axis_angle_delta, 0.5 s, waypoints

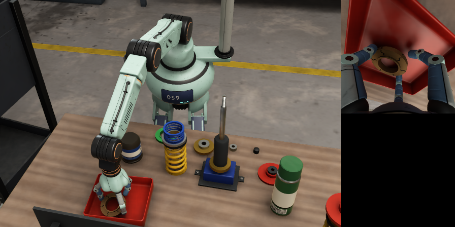R 629 -160 28, 0 0 -100, 6 100 0, 80, tips 0 -58 147, 29 17 145, -44 29 147. Base. Camera 1410 129 1097, -75 -9 -65, -8 100 -4

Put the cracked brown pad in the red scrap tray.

position: -0.2 0.1 -1.1; gripper: 8.3; thumb: 0.0 -0.2 0.0; index: 0.2 0.2 0.0; middle: -0.2 0.1 0.0
base: 0.0 0.0 0.0
